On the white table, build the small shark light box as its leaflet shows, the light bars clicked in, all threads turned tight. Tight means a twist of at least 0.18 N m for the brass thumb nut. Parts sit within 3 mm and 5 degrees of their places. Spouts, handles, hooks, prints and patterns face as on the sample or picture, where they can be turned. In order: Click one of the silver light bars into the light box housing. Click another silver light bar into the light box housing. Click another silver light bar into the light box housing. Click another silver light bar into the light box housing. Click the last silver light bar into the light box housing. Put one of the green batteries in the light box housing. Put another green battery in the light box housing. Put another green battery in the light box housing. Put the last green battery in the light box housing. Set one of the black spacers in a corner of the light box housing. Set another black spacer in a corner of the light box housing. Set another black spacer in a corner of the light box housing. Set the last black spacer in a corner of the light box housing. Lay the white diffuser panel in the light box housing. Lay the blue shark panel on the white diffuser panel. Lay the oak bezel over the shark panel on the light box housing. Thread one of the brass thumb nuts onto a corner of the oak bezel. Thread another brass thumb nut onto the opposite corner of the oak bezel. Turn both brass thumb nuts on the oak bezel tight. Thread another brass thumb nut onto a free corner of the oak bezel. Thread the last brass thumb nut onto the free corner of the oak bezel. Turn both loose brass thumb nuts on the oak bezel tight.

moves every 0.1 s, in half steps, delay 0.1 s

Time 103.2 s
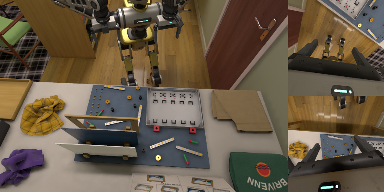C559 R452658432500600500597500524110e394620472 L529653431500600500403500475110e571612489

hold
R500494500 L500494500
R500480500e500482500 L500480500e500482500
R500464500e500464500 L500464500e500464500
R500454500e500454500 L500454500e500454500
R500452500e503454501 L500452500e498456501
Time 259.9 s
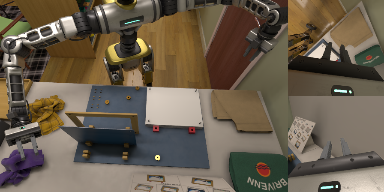C559 R394663283552496415421459454030e360632394 L627653397500600500555500417026e606613464

R466558501523532524500e496544537
R473562513527524523500e498542536
R483558522529516522500
R492556530528508521500
R500550535527500519500e503530529
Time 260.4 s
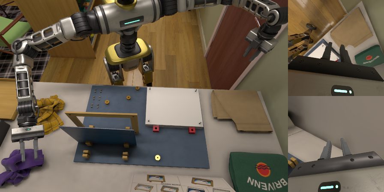C559 R386678285526523406420451466030e359644404 L627653397500600500555500417026e606614464

R504546539528496516500e504528528
R510540541527492514500e505526525
R514532540523490512500e506524522
R515526538519488510500e505520520
R514520531514490508500e505516516
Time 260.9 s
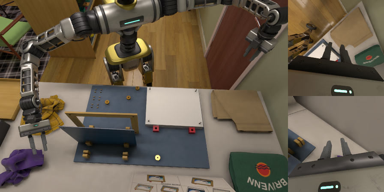C559 R388690296525550417430450449030e360653412 L627653397500600500555500417026e606614464

R511514526510492506500e505514513
R508510518508492502500e503510510
R504506511
R500504504503498501500
hold
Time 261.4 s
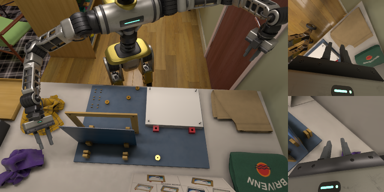C559 R390693301529556423435452441030e361655414 L627653397500600500555500417026e606614464

hold
hold
R506502506502490492500
R510502513506478483500
R514502520510466473500
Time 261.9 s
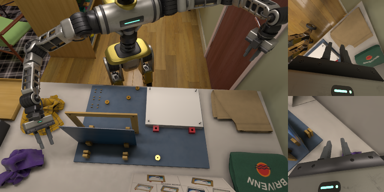C559 R391694302535557425437455437030e361655414 L627653397500600500555500417026e606614464

R520500526510458466500
R523498528510454462500
R523498528510452462500
R522498529513452462500
R521498527514452464500
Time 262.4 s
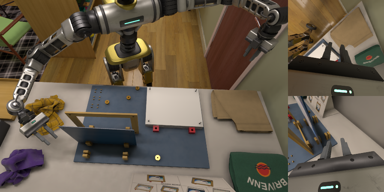C559 R396694309576545453457480412030e366661404 L627653397500600500555500417026e606614464

R517500525511454468500
R516500523511458471500
R518502522511466475500
R524508521509474483500
R531516517506484490500
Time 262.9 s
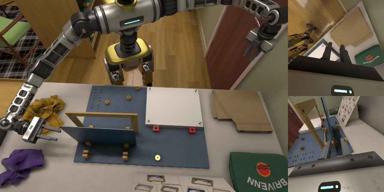C559 R400694315596525486487497401030e374662387 L627653397500600500555500417026e606614464

R534524510502492496500
R525520504
R512510500
hold
R500500500
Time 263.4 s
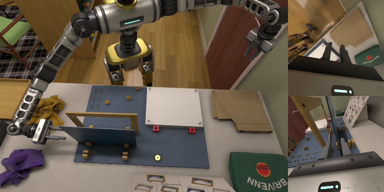C559 R407698317598521495495499400030e378665384 L627653397500600500555500417026e606614464

hold
R512502500
R528504500
R539508500502500499500e498508513
R543508498
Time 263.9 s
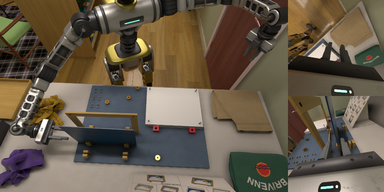C559 R411698317598521495495499400030e378666386 L627653397500600500555500417026e606614464

R543508498
R543510498
R538508498
R534508499
R522506499
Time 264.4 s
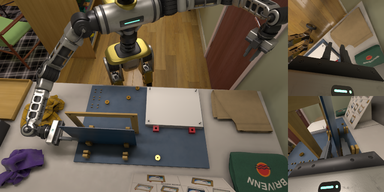C559 R422701316598521495495500400030e379669388 L627653397500600500555500417026e606614464

R511502498
hold
R500500500500500500470
hold
hold
